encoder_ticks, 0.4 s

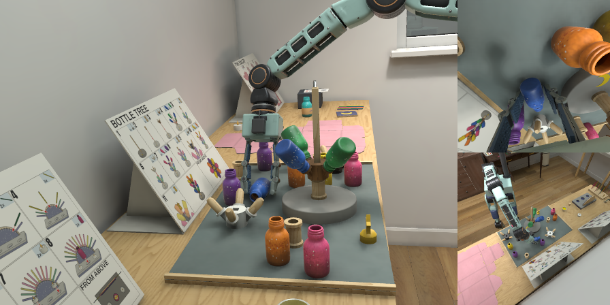R joints -7 72 12 56 18 57 76, 632 264 38, -12 42 -90, -96 -27 0, 54. Torso joints 413. Base. Camera 58 1218 458, 55 -79 -28, -83 -55 -8
1963,2864,2183,2680,2248,2692,2912,54,413,0,0,2048

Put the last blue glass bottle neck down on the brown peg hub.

2071,2969,2288,2589,2329,2788,2786,33,413,0,0,2048
